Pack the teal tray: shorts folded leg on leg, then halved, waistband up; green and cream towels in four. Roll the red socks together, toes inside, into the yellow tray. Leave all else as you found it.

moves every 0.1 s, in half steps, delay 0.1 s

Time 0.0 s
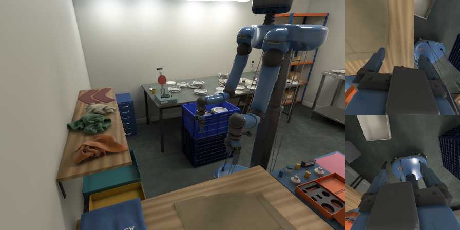C526 R551692578500600500494500600094e615634627 L579672462500600500494500600094e630636519

hold
R499498513500504500500 L503500498
R496498531500508500496 L508502495500498500496
R492498555500514500500 L513504491500496500500
R488496577500520500494 L520506487500496500494
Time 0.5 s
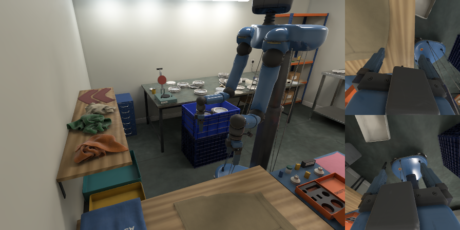C526 R550692583500600500498500600094e615634629 L580672461500600500493500600094e630636519

R487494587500522500500 L524508485500494500500
R485494588500522500494 L522508483500494500500
R485494588500522500500 L522510483500494500500
R486494590503524501500 L522510483500494500495
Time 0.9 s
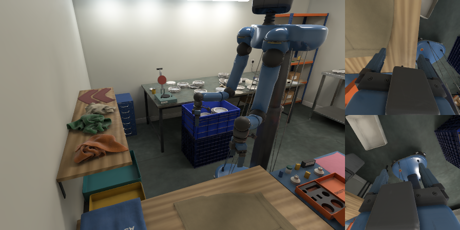C526 R547690602500600499515501599086e618637636 L585674457500600500489500599088e632636519

R488494589503524501500 L522508483500496500500
R487494587500522500495 L522508483500496500500
R485494588500522500500 L524508485500494500500
R486494590502524499500 L524508485499494498495
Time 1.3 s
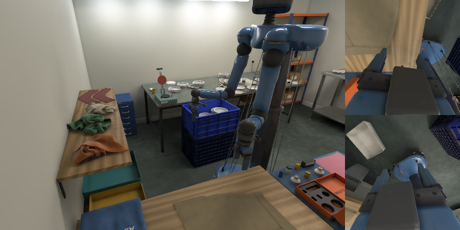C526 R544689622500600499533501595081e621638642 L590676454500600501485499599083e633636518

R486494590502524499500 L522508483499494498500
R485494588501522502495 L522510483498494501500
R485494588501522502500 L522510483498496501500
R485494588502524499500 L522508483500496500495
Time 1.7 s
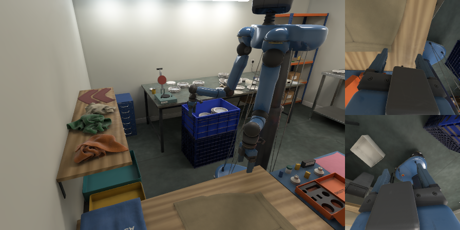C526 R540688641500600499549501587076e620638646 L595678450500600500480500598078e635636518

R485494588502524499500 L522508483500494500500
R487496587501522502495 L522508483500494500500
R487496587501522502500 L522508483500494500500
R486494590502524499500 L522508483500494500496
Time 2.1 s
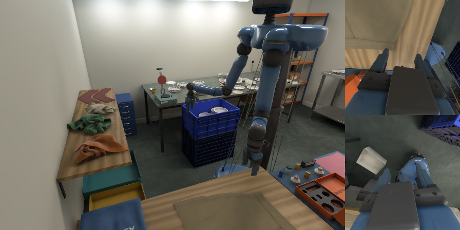C526 R537687661500600499564501577071e616637651 L600680446500600500477500597073e636636517

R486494590502524499500 L524508485500494500500
R485494588500522500495 L522508483500494500497
R485492588500522500500 L522508483499496498500
R487492587502524499500 L522508483499496498500
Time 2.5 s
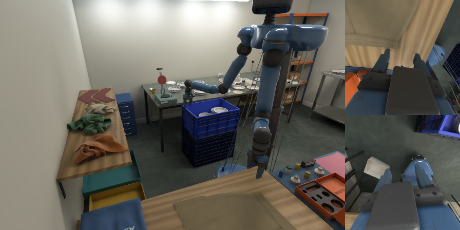C526 R533686681500600499577500564066e610634657 L605682443500600500472500596066e637636515

R488494589503524501500 L522508483500494500500
R486494590501522502496 L522508483500494500495
R485494588500522500500 L522508483500494500500
R485494588500524500500 L522510483500494500500
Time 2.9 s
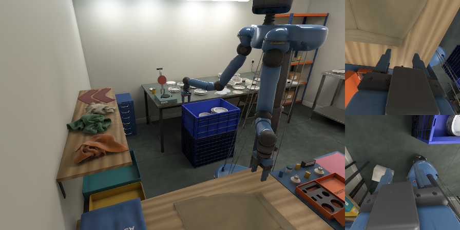C526 R530684701500600499587500550062e603630665 L610684439500600500468500595061e638636513

R488494577503520501500 L520508487
R492494558503514501500 L515504490500498500500
R496496534500508500500 L510502494
R499498513500504500500 L503502498498498501500
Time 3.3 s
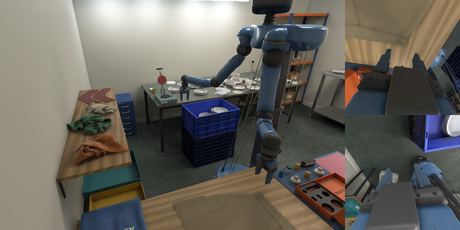C526 R527684716500600500593500537062e596624674 L614686437500600501466499594061e639635512

hold
hold
hold
L498500501
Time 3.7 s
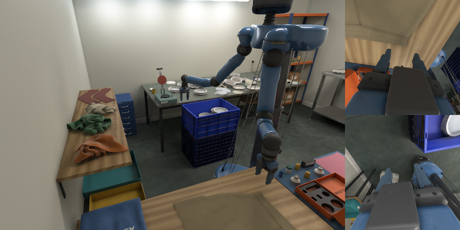C526 R527683716500600500593500536062e596623675 L614686436499600500465500594061e639635512

hold
L498498501 B500500501
L496498500500502500500 B500500503
L494500502 B501500503
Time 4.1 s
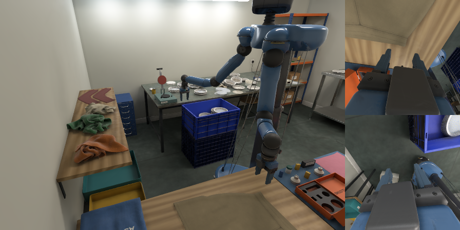C526 R527683716500600500593500537062e596623675 L614686437499600500465500594061e639635512

L494500502 B501500503
L492500503502502499500 B501500504
L491500504 B501500505
L489500505500502500500 B501500506
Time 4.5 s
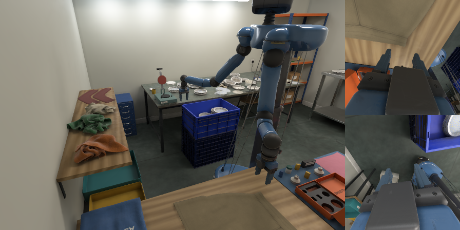C526 R525683714500600500593500538062e595623675 L614686436500600500465500594061e639635512

L489498505 B501500507
L489498505500504500500 B501500507
L485500507500504500500 B501500507
L483500506500504500500 B501500508
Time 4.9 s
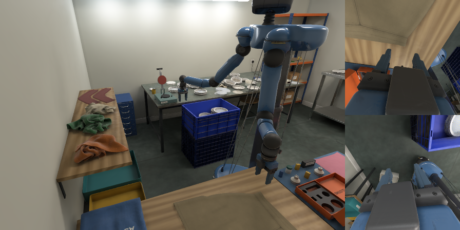C526 R522683711500600500592500540062e592623673 L614686436500600500466500594061e640635512

L483500506 B501500509
L483500506500504500500 B502500509
L481500507500504500500 B502500510
L479500509500504500500 B502500511
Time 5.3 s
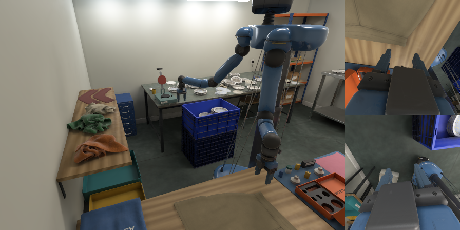C526 R518683707500600500591500542062e590623671 L614686436500600500466500594061e640635511

L478500510500504500500 B502500512
L478500510500506500500 B502500512
L476500511500506500500 B502500512
L476500511500506500500 B502500513
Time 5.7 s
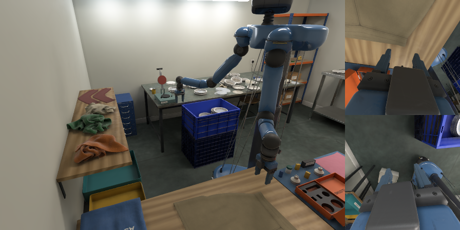C526 R513683702500600500589500546062e586623668 L614686436500600500466500594061e641635511

L476498511500506500500 B502500514
L473498510501506502500 B502500514
L472500511501506502500 B503500515
L470500512500506500500 B503500516
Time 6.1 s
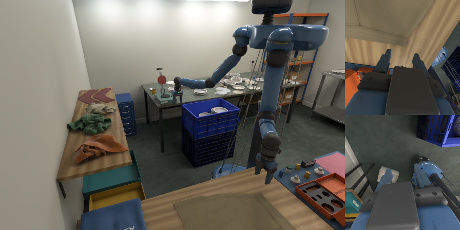C526 R508683695500600500587500549062e582623665 L614686436500600500466500594061e642635511

L470500512500506500500 B503499516
L468500513498506501500 B502499516
L466498514498506501500 B503500517
L468498516500508500500 B503500518
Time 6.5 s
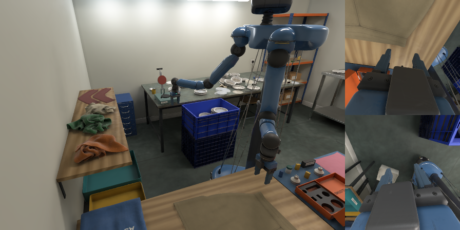C526 R502684687500600500584500554062e578623661 L613686437500600500466500594061e643635511

L468500513500508500500 B503500518
L465502513500508500500 B503500518
L462500515501508502500 B503500519
L462500515501508502500 B503500520
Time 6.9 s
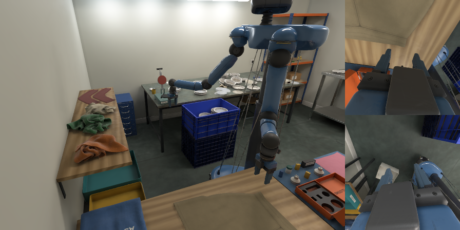C526 R496683678500600500581500558062e573623656 L613686437500600500466500594061e644635510

L463498517500508500500 B503500520
L463498517500508500500 B504500520
L460500516500508500500 B504500520
L460500516500508500500 B504500521
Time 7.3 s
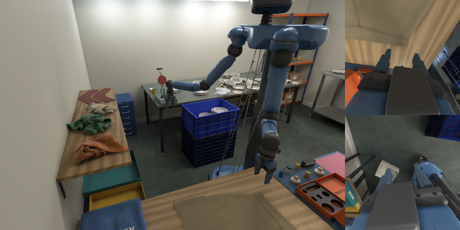C526 R489683667500600500577500563062e568623650 L613686437500600500466500594061e646635509

L460498516500508500500 B503500521
L459498517501508502500 B503500522
L458500520501510502500 B504500522
L460500519500510500500 B504500522
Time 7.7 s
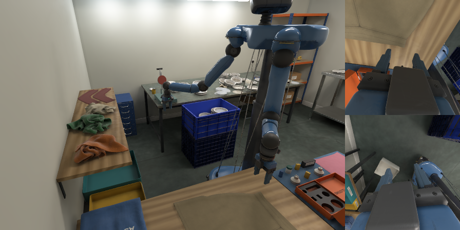C526 R483684655500600500573500568062e563623643 L613686437500600500466500594061e647635508

L457500518500510500500 B504500523
L455500519500510500500 B504500523
L455500519500508500500 B504500523
L457500518500508500500 B504500523
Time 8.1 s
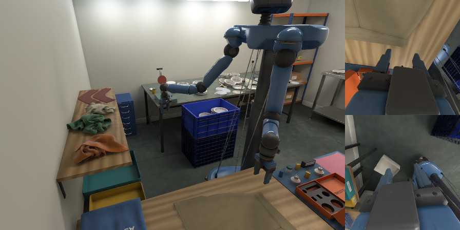C526 R478683642500600500568500573062e558623636 L612686437500600500466500594061e649635508

L458500520501510502500 B504500524
L456498521501510502500 B504500524
L455498519500510500500 B504500524
L454500520500510500500 B504500524
